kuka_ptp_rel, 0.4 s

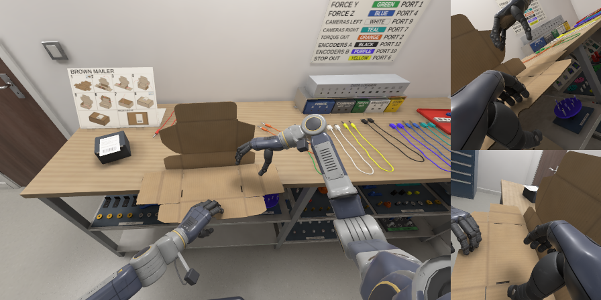R joints 36 49 -39 75 85 -93 -39, 511 -128 997, -22 39 -90, 45 85 26, 72, tips 15 3 124, 20 91 126, 4 90 126, -12 91 121, -27 89 109. L joints 91 38 -139 111 -16 -10 49, 387 3 872, 36 -48 -80, -65 48 -58, 56, tips 15 -11 124, 21 -82 125, 4 -82 125, -12 -83 122, -28 -85 109. Torso joints 605. Base. Head -5 44. Camera 115 -8 1470, 72 -6 -70, -9 -100 0

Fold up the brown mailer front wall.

R: PTP_REL {A1 -8.80, A2 2.93, A3 -6.52, A4 -0.59, A5 -8.51, A6 4.04, A7 -12.12}
L: SET_middle({middle_x 0.0, middle_y 0.4, middle_z 1.1})
